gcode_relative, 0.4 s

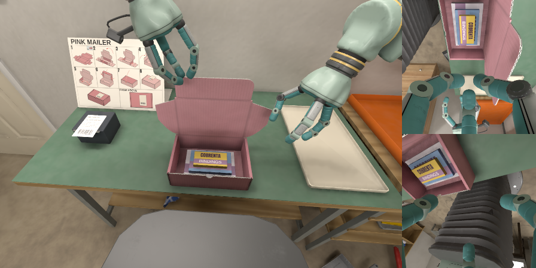R 431 -192 226, -22 38 -90, -81 -58 -4, 88, tips 0 -52 147, 45 26 147, -45 26 146. L 466 71 342, 0 -37 -93, 86 47 -19, 14, tips 0 15 146, 13 -8 146, -13 -8 147. Base. Head 4 46. Camera 106 5 533, 69 5 -72, 7 -100 0

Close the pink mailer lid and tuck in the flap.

T1 G91 G1 X0.0 Y-0.7 Z0.0 A0.0 B0.0 C0.0 S88.5
T2 G91 G1 X54.8 Y-21.1 Z-12.3 A0.0 B0.0 C0.0 S14.4
